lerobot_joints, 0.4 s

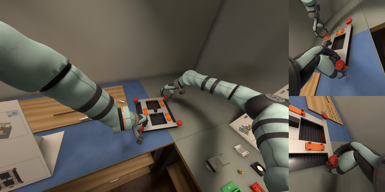R joints 78 68 -69 75 120 -56 -10, 641 -288 47, 0 -1 -100, 73 68 -1, 43, tips 13 12 104, 20 67 105, 5 67 105. L joints 143 19 -132 114 36 -23 135, 436 -74 48, -1 0 -100, -70 72 0, 43, tips 13 -12 105, 20 -66 105, 5 -67 106. Torso joints 181. Base. Head -12 30. Camera 191 -21 484, 73 -18 -66, -20 -98 4
{"right_j1.pos": 78.2, "right_j2.pos": 67.5, "right_j3.pos": -68.7, "right_j4.pos": 75.0, "right_j5.pos": 119.6, "right_j6.pos": -55.8, "right_j7.pos": -10.1, "right_grip.pos": 54, "right_thumb_x.pos": 13.1, "right_thumb_y.pos": 11.6, "right_thumb_z.pos": 104.2, "right_index_x.pos": 20.3, "right_index_y.pos": 67.3, "right_index_z.pos": 105.5, "right_middle_x.pos": 5.4, "right_middle_y.pos": 67.3, "right_middle_z.pos": 105.4, "left_j1.pos": 142.5, "left_j2.pos": 19.4, "left_j3.pos": -131.7, "left_j4.pos": 113.6, "left_j5.pos": 35.6, "left_j6.pos": -23.4, "left_j7.pos": 135.2, "left_grip.pos": 53, "left_thumb_x.pos": 12.7, "left_thumb_y.pos": -11.6, "left_thumb_z.pos": 104.5, "left_index_x.pos": 20.4, "left_index_y.pos": -66.5, "left_index_z.pos": 105.3, "left_middle_x.pos": 5.4, "left_middle_y.pos": -67.1, "left_middle_z.pos": 105.8, "t1.pos": 181.4, "forward.pos": 0.0, "left.pos": 0.0, "turn_left.pos": 0.0, "pan.pos": -12.1, "tilt.pos": 30.0}

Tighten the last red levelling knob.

{"right_j1.pos": 76.8, "right_j2.pos": 64.0, "right_j3.pos": -63.7, "right_j4.pos": 67.2, "right_j5.pos": 131.1, "right_j6.pos": -66.0, "right_j7.pos": -27.9, "right_grip.pos": 54, "right_thumb_x.pos": 13.2, "right_thumb_y.pos": 11.4, "right_thumb_z.pos": 104.2, "right_index_x.pos": 20.3, "right_index_y.pos": 67.4, "right_index_z.pos": 105.4, "right_middle_x.pos": 5.4, "right_middle_y.pos": 67.4, "right_middle_z.pos": 105.4, "left_j1.pos": 144.9, "left_j2.pos": 16.5, "left_j3.pos": -130.2, "left_j4.pos": 114.7, "left_j5.pos": 52.0, "left_j6.pos": -32.3, "left_j7.pos": 139.1, "left_grip.pos": 53, "left_thumb_x.pos": 12.8, "left_thumb_y.pos": -11.4, "left_thumb_z.pos": 104.5, "left_index_x.pos": 20.4, "left_index_y.pos": -66.6, "left_index_z.pos": 105.4, "left_middle_x.pos": 5.3, "left_middle_y.pos": -67.2, "left_middle_z.pos": 105.8, "t1.pos": 180.1, "forward.pos": 0.0, "left.pos": 0.0, "turn_left.pos": 0.0, "pan.pos": -12.1, "tilt.pos": 30.0}
